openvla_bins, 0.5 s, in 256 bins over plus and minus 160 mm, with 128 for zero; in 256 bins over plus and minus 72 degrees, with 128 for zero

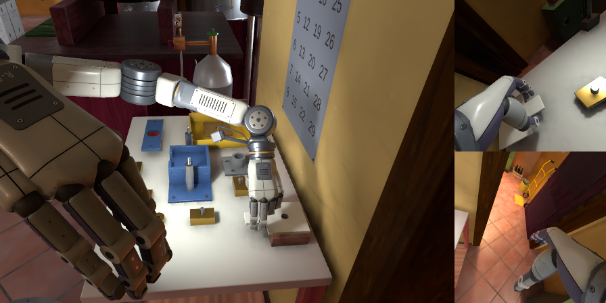R -107 64 257, -3 83 56, 92 23 -30, 96, tips 15 -12 123, 21 106 124, 4 106 125, -13 107 122, -28 104 102. L 65 151 764, -3 83 56, -8 -56 82, 47, tips 15 -16 124, 23 -77 125, 6 -78 125, -10 -40 66, -21 -39 60. Base. Camera 598, 3 -83 -56

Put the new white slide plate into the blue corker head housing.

128 128 128 128 128 128 255 128 128 128 128 128 128 128 128 128 128 128 128 128 128 128 128 131 130 128 128 128 44 129 113 126 128 137 128 128 138 127 128 128 126 128 128 127 128 128 128
